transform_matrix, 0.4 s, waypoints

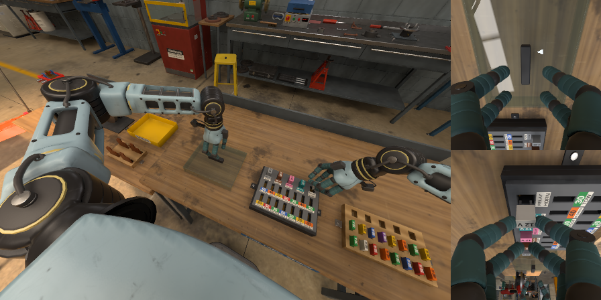R 480 -133 94, -3 45 -89, -100 -7 0, 19, tips 19 -17 131, 19 18 131, -19 11 128, -19 -10 129. L 424 241 113, 0 0 -100, 100 6 0, 38, tips 19 27 131, 19 -27 131, -19 -27 131, -19 27 131. Base. Camera 120 36 586, 54 29 -79, 47 -88 0
right matrix: 0.061 -0.998 -0.030 0.480 -0.889 -0.068 0.452 -0.133 -0.453 -0.001 -0.891 0.094; gripper: 0.019; thumb: 0.019 -0.017 0.131; index: 0.019 0.018 0.131; middle: -0.019 0.011 0.128; ring: -0.019 -0.010 0.129
left matrix: -0.062 0.998 0.004 0.424 0.998 0.062 -0.002 0.241 -0.002 0.004 -1.000 0.113; gripper: 0.038; thumb: 0.019 0.027 0.131; index: 0.019 -0.027 0.131; middle: -0.019 -0.027 0.131; ring: -0.019 0.027 0.131
base: 0.000 0.000 0.000

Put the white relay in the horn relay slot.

right matrix: 0.061 -0.998 -0.030 0.480 -0.889 -0.068 0.452 -0.133 -0.453 -0.001 -0.891 0.074; gripper: 0.005; thumb: 0.019 -0.016 0.131; index: 0.019 0.015 0.131; middle: -0.019 0.014 0.130; ring: -0.019 -0.014 0.130
left matrix: -0.062 0.998 0.004 0.424 0.998 0.062 -0.001 0.241 -0.001 0.004 -1.000 0.113; thumb: 0.019 0.027 0.130
